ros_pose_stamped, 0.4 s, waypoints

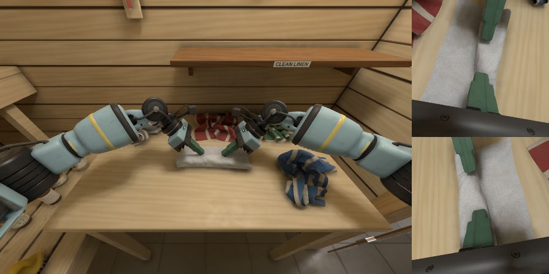R 561 -72 844, -10 65 -75, 99 -1 -13, 0. L 561 19 852, -11 -65 -75, -99 1 13, 0. Base. Head 0 42. Camera 225 0 1224, 74 0 -67, 0 -100 0
right_pose: {position: {x: 0.5608, y: -0.0723, z: 0.8439}, orientation: {x: -0.680, y: -0.643, z: -0.203, w: 0.290}}
right_gripper: {position: 0.0000}
left_pose: {position: {x: 0.5612, y: 0.0194, z: 0.8522}, orientation: {x: 0.675, y: -0.649, z: 0.198, w: 0.290}}
left_gripper: {position: 0.0000}
base: {forward: 0.0000, left: 0.0000, turn_left: 0.000}
head: {pan: -0.002, tilt: 0.732}

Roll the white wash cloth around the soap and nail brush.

right_pose: {position: {x: 0.5673, y: -0.0722, z: 0.8398}, orientation: {x: -0.680, y: -0.644, z: -0.201, w: 0.288}}
right_gripper: {position: 0.0003}
left_pose: {position: {x: 0.5671, y: 0.0186, z: 0.8494}, orientation: {x: 0.674, y: -0.650, z: 0.197, w: 0.291}}
left_gripper: {position: 0.0002}
head: {pan: -0.004, tilt: 0.732}
